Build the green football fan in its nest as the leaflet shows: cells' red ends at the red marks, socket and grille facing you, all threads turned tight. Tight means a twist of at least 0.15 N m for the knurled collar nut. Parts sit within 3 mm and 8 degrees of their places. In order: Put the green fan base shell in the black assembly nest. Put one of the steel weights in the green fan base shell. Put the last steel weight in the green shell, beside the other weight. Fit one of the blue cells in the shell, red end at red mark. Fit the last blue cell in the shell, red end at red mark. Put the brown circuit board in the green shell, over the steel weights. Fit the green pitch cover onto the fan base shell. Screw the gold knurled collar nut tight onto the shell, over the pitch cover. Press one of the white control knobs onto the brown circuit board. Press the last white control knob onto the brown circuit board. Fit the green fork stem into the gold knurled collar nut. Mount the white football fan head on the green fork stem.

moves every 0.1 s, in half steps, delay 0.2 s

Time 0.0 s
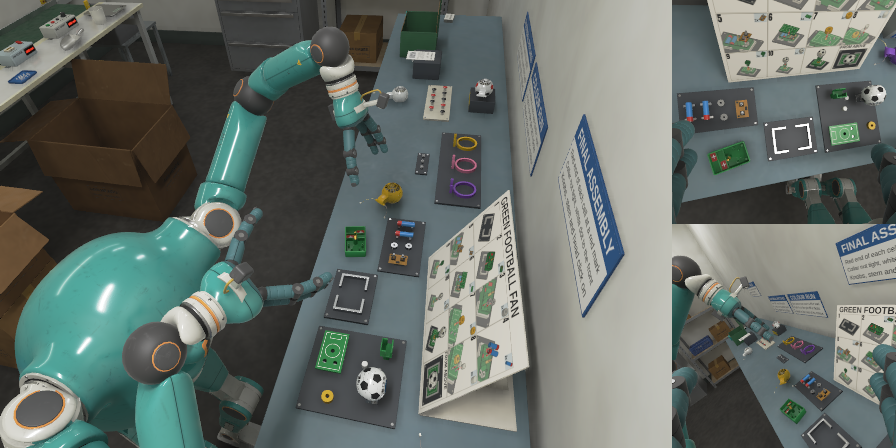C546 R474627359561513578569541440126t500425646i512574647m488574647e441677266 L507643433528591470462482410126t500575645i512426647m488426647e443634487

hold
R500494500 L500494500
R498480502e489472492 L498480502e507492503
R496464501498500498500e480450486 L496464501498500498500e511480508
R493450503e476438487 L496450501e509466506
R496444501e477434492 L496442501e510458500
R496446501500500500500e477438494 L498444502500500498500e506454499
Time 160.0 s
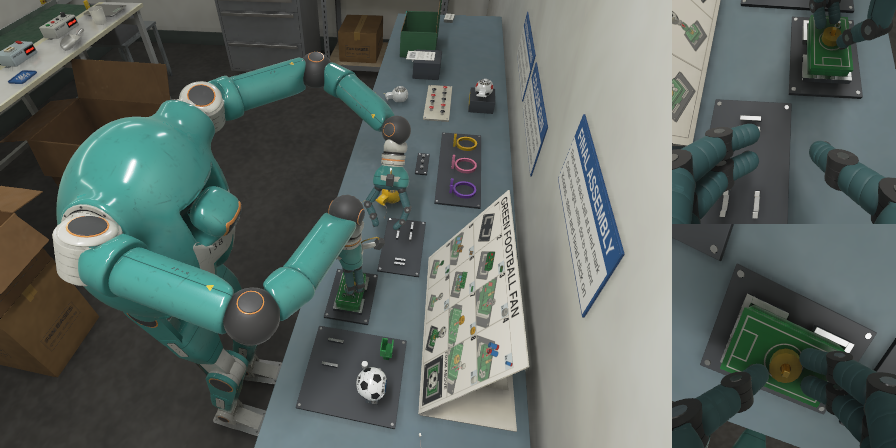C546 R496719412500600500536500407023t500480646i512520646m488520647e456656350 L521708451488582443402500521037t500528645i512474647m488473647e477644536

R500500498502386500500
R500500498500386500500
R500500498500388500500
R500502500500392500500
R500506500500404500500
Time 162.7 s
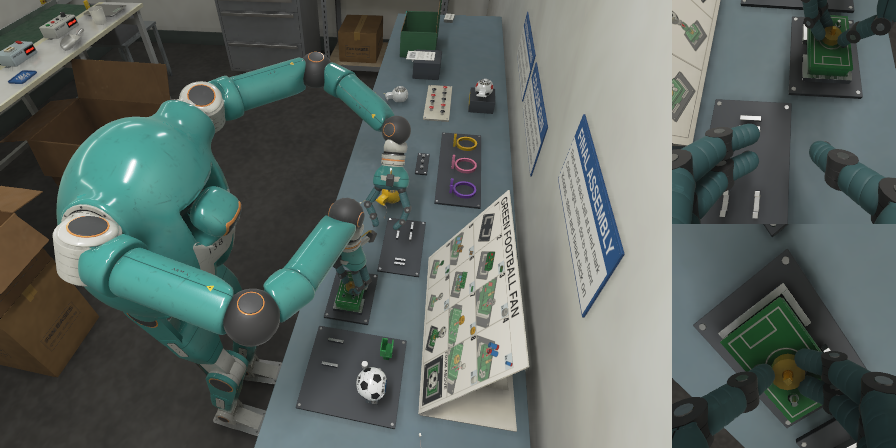C546 R496721412500600500561500421016t500484645i512516646m488518647e455657349 L521708451488582443402500521037t500528645i512474647m488473647e477644536

R500500500500614500500
R500500500500614500500
R500500500500614500500
R500500500500614500500
R500500498500614500500
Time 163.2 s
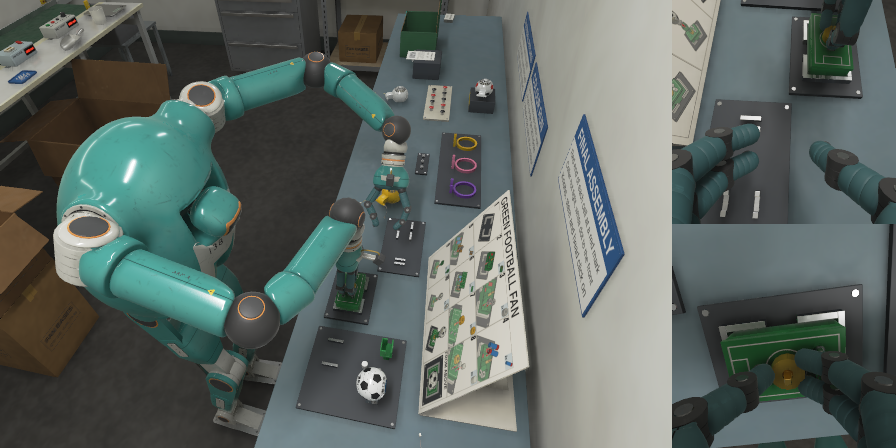C546 R497721412501600500460500408016t500484645i512516646m488518647e455660350 L521708451488582443402500521037t500528645i512474647m488473647e477644536

R500500498500614500500
R498500500500614500500e497522503
R498500500500614500500
R498500500500614500500
R498500500500614500500
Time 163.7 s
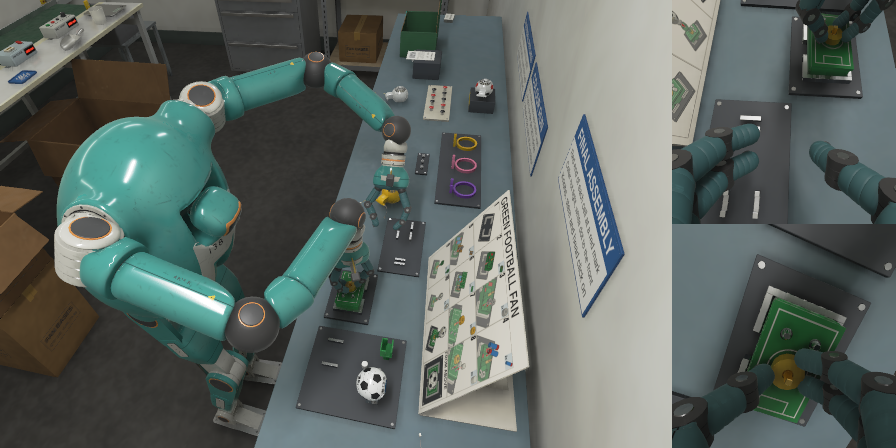C546 R497721411501600500400501491015t500484645i512516646m488518647e454664350 L521708451488582443402500521037t500528645i512474647m488473647e477644536

R498500500500614500500
R498500500500614502500
R498500500500616500500
R498500502500614500500
R499500502500608500500
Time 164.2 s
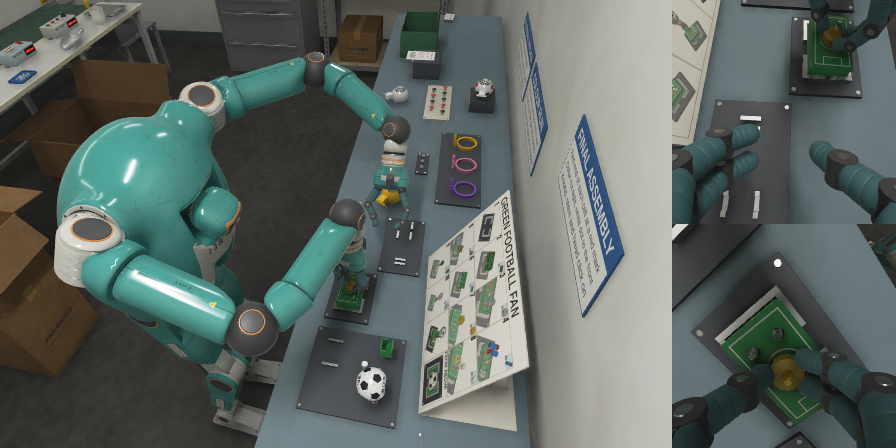C546 R496721411500600500443500582015t500484645i512516646m488518647e453669351 L521708451488582443402500521037t500528645i512474647m488473647e477644536

R499498502500596500500
R499500502500558500500
R500500502500522500500
hold
hold
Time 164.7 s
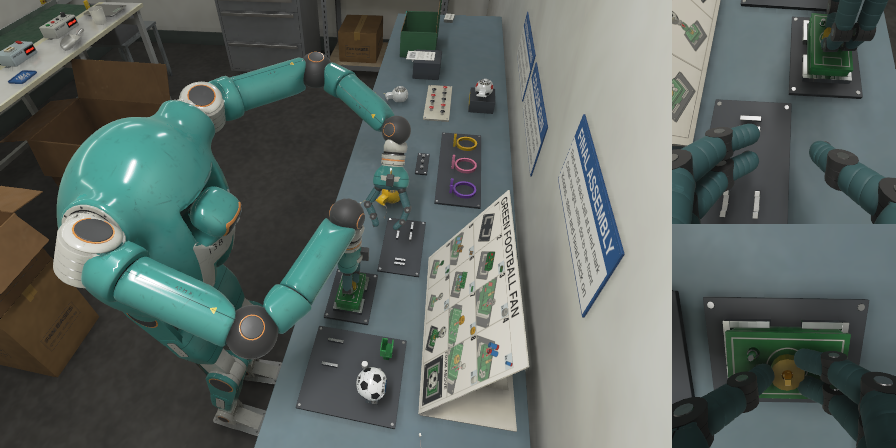C546 R496721411500600500517500598015t500484645i512516646m488518647e452673352 L521708451488582443402500521037t500528645i512474647m488473647e477644536

R498494500t500511495i500492497m500490496
R498492500500492500500t500504499i500497499m500496499
R500490500500458500500t500499500i500501500m500501500
R502492500500420500500t500498500i500502500m500502500e503486497
R502494500500400500500t500497500i500503500m500503500
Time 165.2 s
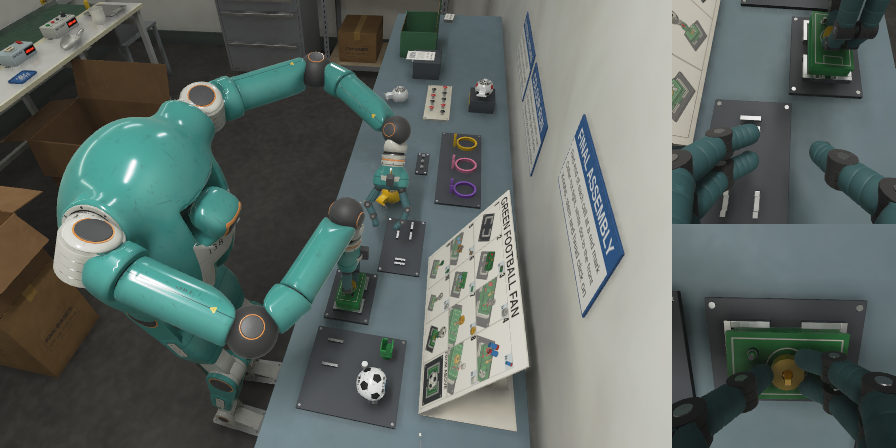C546 R496720411500600500512500599017t500483646i512516646m488518647e452673352 L521708451488582443402500521037t500528645i512474647m488473647e477644536

R502498500500390500500i500502500
R502500500500388500500t500497500i500502500m500501500
R502500500500386500500
R500500500500386502500
R500500500500386500500
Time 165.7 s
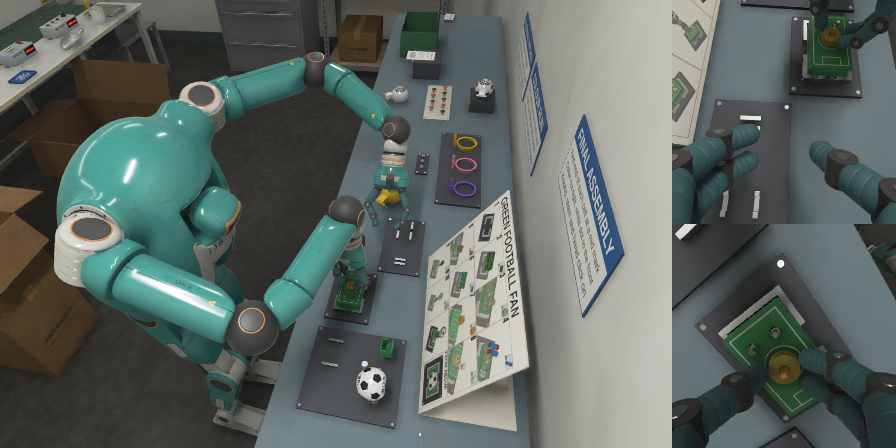C546 R496719411500600500425500566023t500479646i512519646m488521647e453668351 L521708451488582443402500521037t500528645i512474647m488473647e477644536

R500500502500386500500
R500500502500386500500
R500500502500386502500
R500500500500386500500
R498500500502386500500
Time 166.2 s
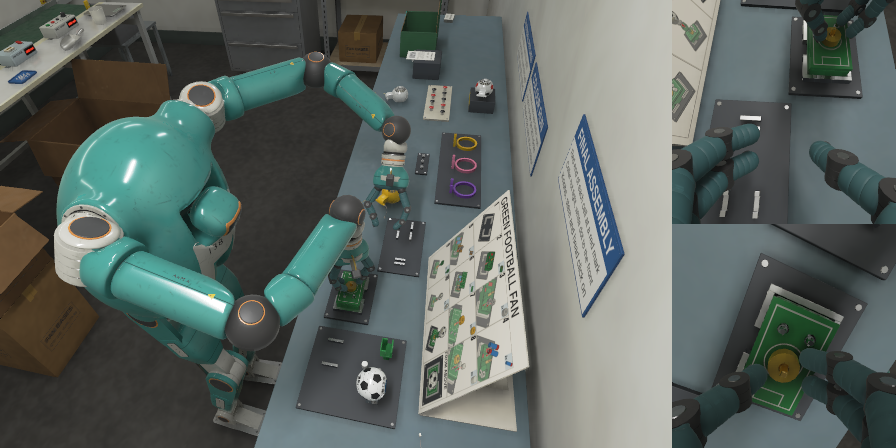C546 R496719412500600500406500466024t500479646i512520646m488521647e455663350 L521708451488582443402500521037t500528645i512474647m488473647e477644536

R498500500500386500500
R500500500500386500500
R498500502500386500500
R498500500500386502500
R498500498500386500500
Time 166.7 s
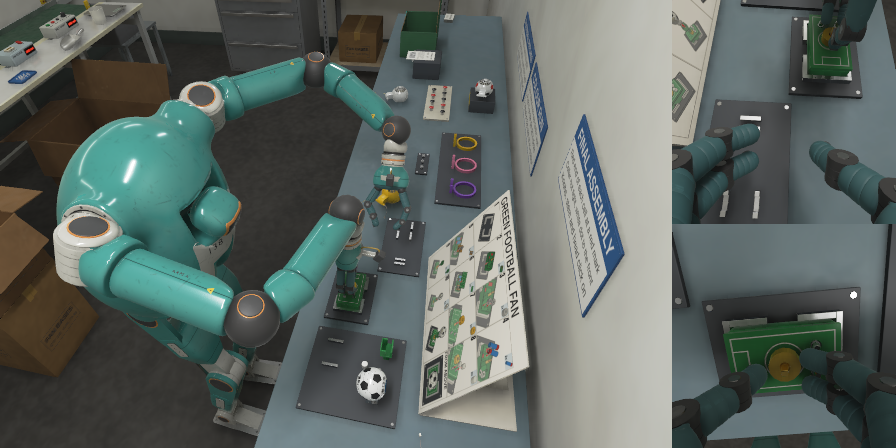C546 R496719412500600500484500401024t500479646i512520646m488521647e455659350 L521707451488582443402500521037t500528645i512474647m488473647e477644536

R500500498500386500500
R500500500500386500500
R500500500500388502500
R500500498500386502500
R500500498502386500500
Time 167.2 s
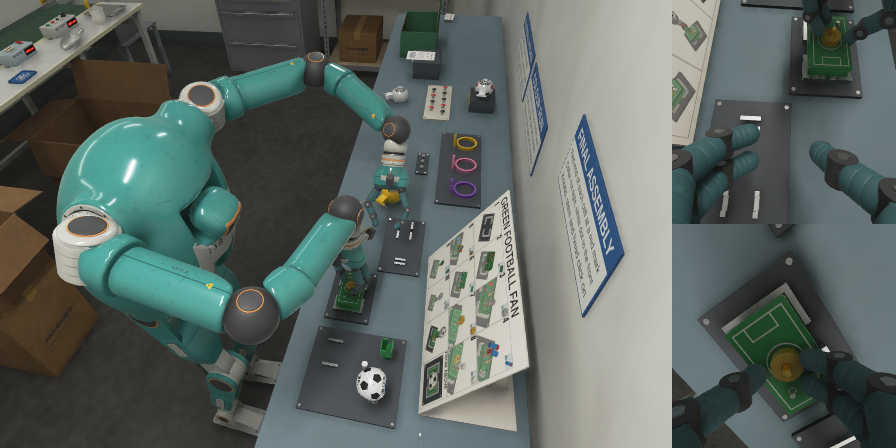C546 R496719412500600500579500438024t500479646i512520646m488521647e456656349 L521708451488582443402500521037t500528645i512474647m488473647e477644536

R500500498502386500500
R500502498500390500500
R500506500500406500500
R500510500500442500500
R500508500
